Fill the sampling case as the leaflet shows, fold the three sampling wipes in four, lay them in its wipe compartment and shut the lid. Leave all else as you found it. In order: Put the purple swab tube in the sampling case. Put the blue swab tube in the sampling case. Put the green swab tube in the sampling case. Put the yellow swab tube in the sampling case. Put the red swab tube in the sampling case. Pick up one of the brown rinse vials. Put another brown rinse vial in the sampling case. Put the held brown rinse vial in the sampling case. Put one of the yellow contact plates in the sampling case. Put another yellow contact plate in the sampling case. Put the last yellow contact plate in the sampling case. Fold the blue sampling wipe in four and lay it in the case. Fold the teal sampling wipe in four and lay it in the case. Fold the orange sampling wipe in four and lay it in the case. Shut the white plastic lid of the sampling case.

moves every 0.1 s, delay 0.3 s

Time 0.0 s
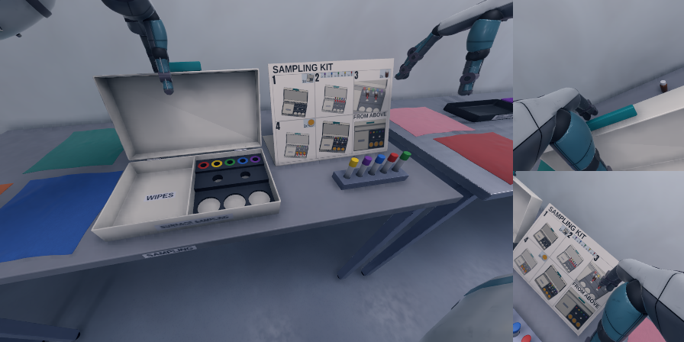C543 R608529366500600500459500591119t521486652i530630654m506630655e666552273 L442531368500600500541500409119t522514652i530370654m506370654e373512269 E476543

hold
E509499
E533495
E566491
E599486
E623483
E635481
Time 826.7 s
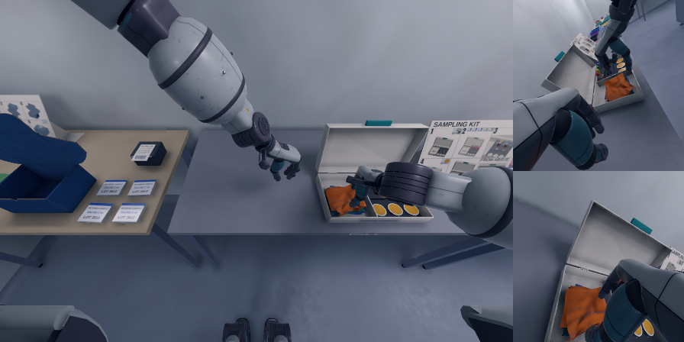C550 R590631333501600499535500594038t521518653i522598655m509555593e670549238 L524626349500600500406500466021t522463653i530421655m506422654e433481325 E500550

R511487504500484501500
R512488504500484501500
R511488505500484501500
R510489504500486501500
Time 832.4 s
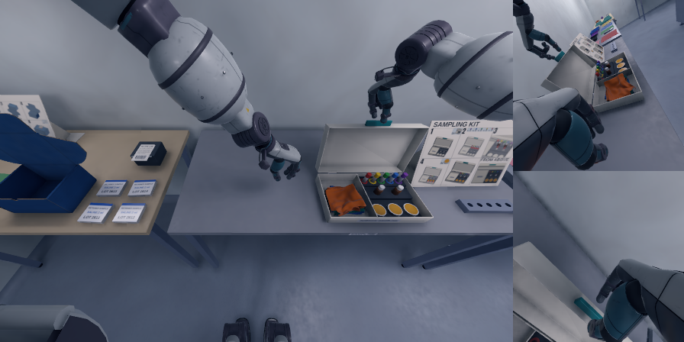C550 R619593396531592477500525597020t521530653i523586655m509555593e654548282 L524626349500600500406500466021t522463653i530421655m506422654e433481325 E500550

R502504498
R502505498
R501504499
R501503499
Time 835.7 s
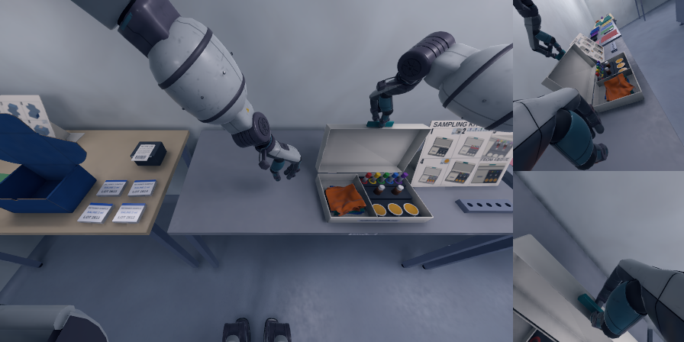C550 R620596392531593481500520598000t521544652i524571654m509555579e657549276 L524627349500600500406500466021t522463653i530421655m506422654e433482325 E500550

R500499493503500501500i500499500m500499505
R500500493502500501500t500498500i500499500m500499505
R500500493502500500500i500500499m500500505
R500500493503500500500i500503501m500500507
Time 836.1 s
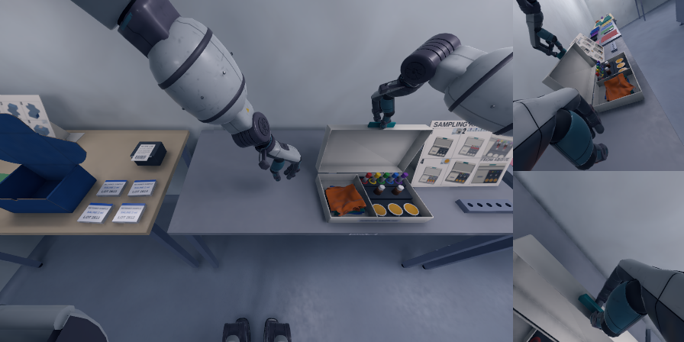C550 R620595389531594485500516599000t521543653i524572655m509554583e659548272 L524627349500600500406500466021t522463653i530421655m506422654e433481325 E500550

R500500494i500503500m500500506e504496491
R500500495501500500500
hold
Ri500499500m500500501
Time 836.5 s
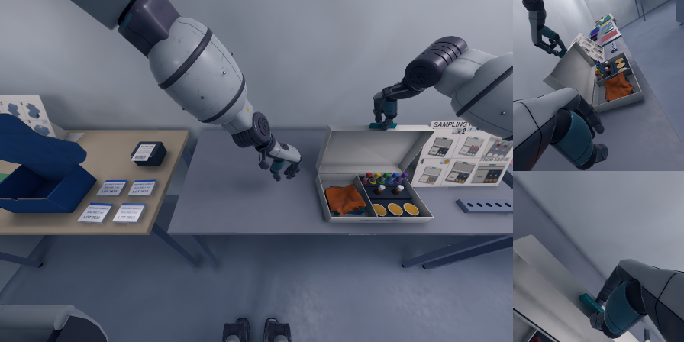C550 R620595387531594489500512599003t521542653i524575655m509554591e661548268 L524627349500600500406500466021t522463653i530421655m506422654e433482325 E500550

Ri500498500
L500500500
Ri500497500
hold
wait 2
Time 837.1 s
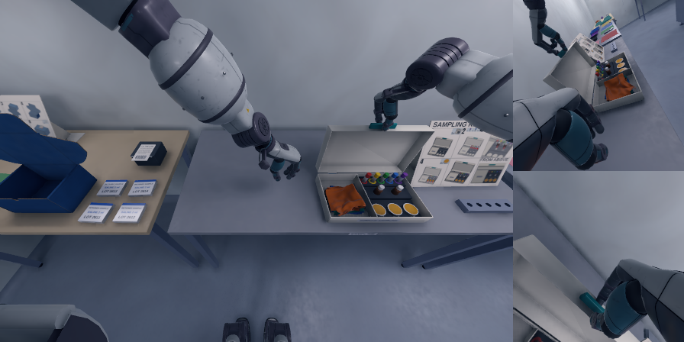C550 R620595386531595489500511599003t521542653i524576655m509554593e662547268 L524627349500600500406500466021t522463653i530421655m506422654e433482325 E500550

R501501498501500500500i500498499
R501500496502500500500
R501500491503500500500i500498499
R501499487505500500500
R501499484507500500500
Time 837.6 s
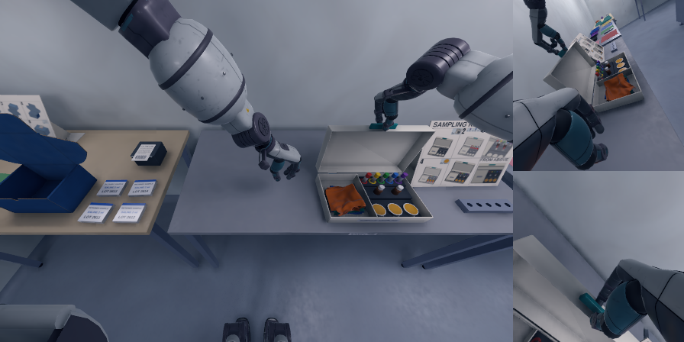C550 R620595386531595491500510600002t521542653i524574655m509554593e662547266 L524627349500600500406500466021t522463653i530421655m506422654e433482325 E500550

R501499481508500500500
R501500480508500501500
R501501480508500501500
R501502481508500500500
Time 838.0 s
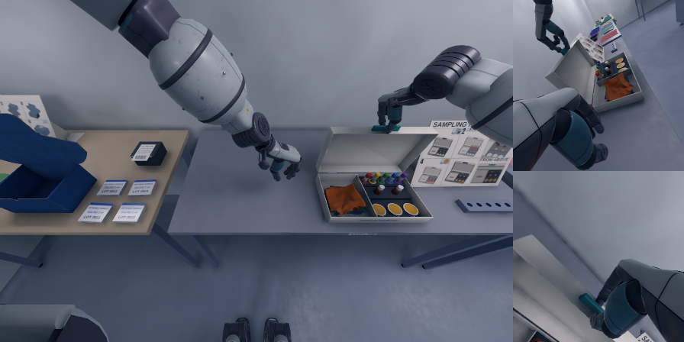C550 R620594380531595500500500600002t521542653i524574655m509554593e666547257 L524627349500600500406500466021t522463653i530421655m506422654e433482325 E500550

R501502481508500500500
R501503481508500500500
R501504481508500500500
R501505480507500500500i499500500
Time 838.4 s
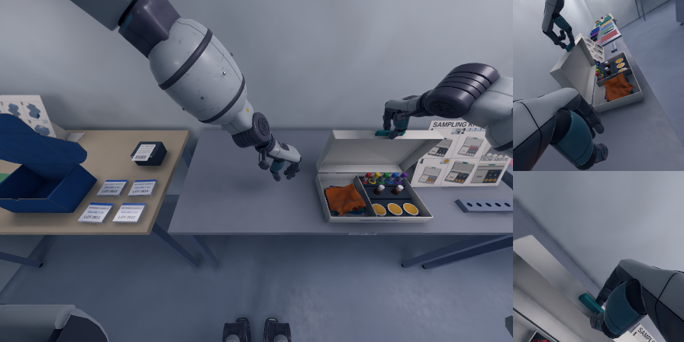C550 R620594372531594513500487599002t521542653i524574655m509554593e669545244 L524627349500600500406500466021t522463653i530421655m506422654e433482325 E500550

R501505481507500501500i499500500
R501506482508500501500i500501500
R501507482508500500500
R501508481508500500500
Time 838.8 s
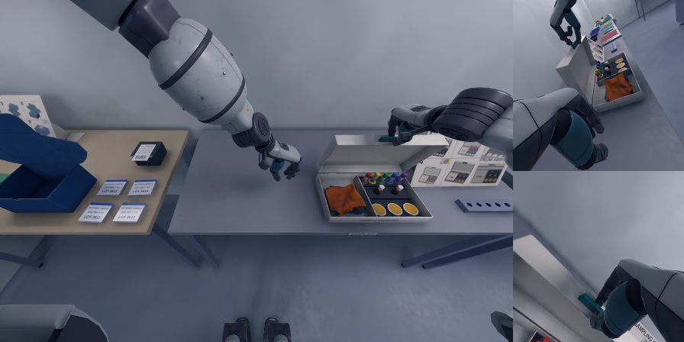C550 R620595364531592524500475597002t521542653i524574655m509554593e671542232 L524627349500600500406500466021t522463653i530421655m506422654e433482326 E500550

R501508482508500500500
R501509482508500500500
R501509483507500501500i500500501
R501510483507500501500
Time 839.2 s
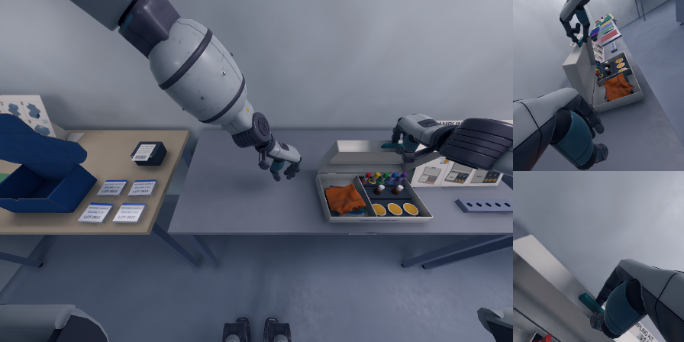C550 R620597357531588536500462593002t521542653i524574655m509554593e671539221 L524627349500600500406500466021t522463653i530421655m506422654e433482326 E500550

R501511484508500500500
R501512484508500500500e498500485
R501512485508500500500e499500486
R501512485507500500500
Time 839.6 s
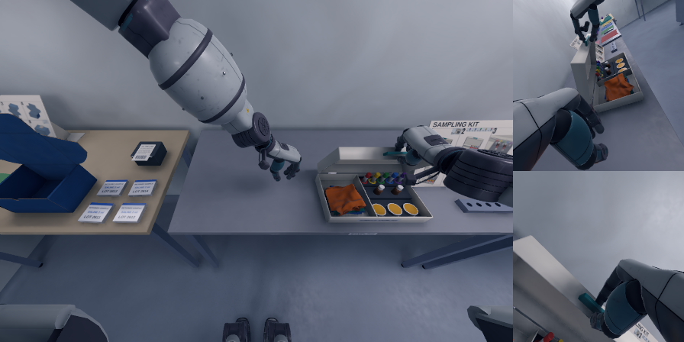C550 R620600349531583547500451587002t521542653i524574655m509554593e671535212 L524627349500600500406500466021t522463653i530421655m506422654e433482326 E500550

R501513486507501500500
R501512488507501500500i500501500
R501511491505500500500
R501508494503500500500
